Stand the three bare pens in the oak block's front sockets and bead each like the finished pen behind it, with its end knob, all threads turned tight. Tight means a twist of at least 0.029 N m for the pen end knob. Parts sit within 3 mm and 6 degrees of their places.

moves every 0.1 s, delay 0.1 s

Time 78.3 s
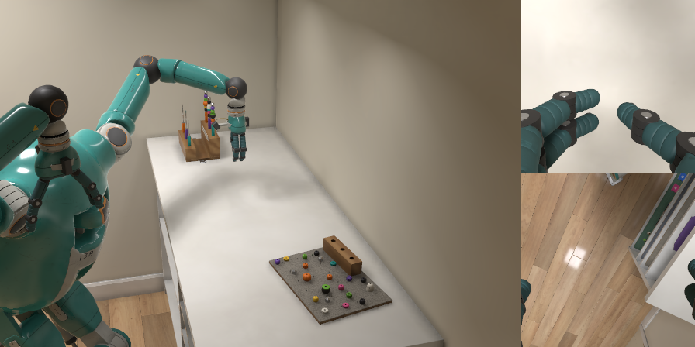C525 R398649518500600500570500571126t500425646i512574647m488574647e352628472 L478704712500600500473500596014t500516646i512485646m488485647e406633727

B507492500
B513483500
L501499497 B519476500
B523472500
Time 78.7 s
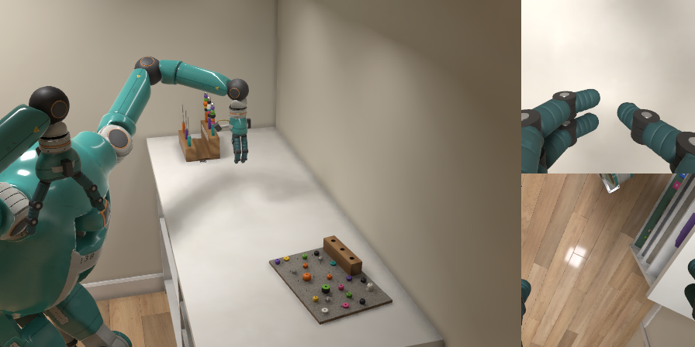C525 R400649513500600500570500571126t500425646i512574647m488574647e354628468 L480704707500600499473501596014t500516646i512485646m488485647e408632722

B524472500
B521474500
B516480500
B509488500
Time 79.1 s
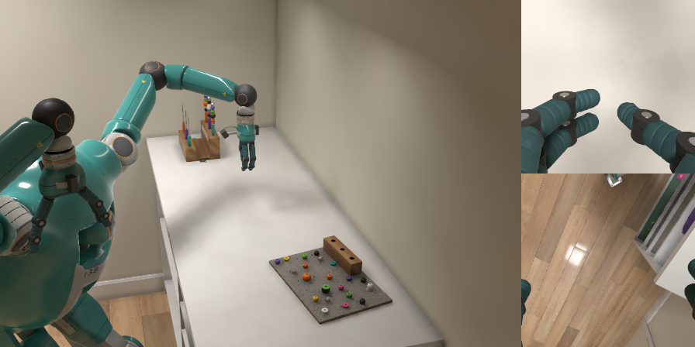C525 R407649497500600500570500571126t500425646i512574647m488574647e360628453 L487703692500600500473500596014t500516646i512485646m488485647e414632708

hold
hold
hold
hold
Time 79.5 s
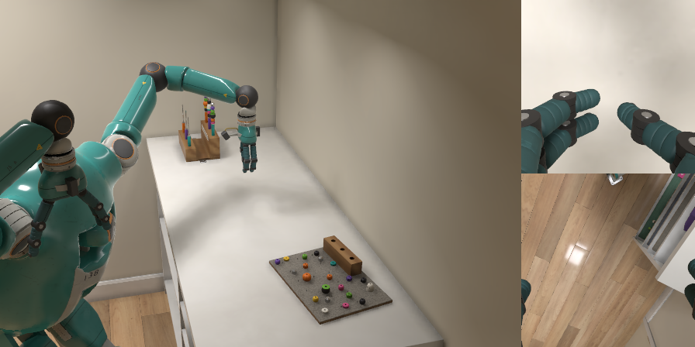C525 R407649496500600500570500571126t500425646i512574647m488574647e361628450 L487703690500600499473500596014t500516646i512485646m488485647e415632704

hold
hold
hold
L506502492
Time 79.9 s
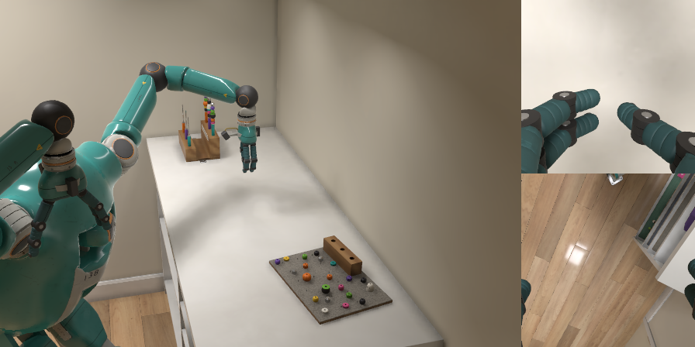C525 R407649496500600500570500571126t500425646i512574647m488574647e361628450 L487703690500600500473500596014t500516646i512485646m488485647e415632705

L513505481
L519508471
L524509464500499500500
L527510459
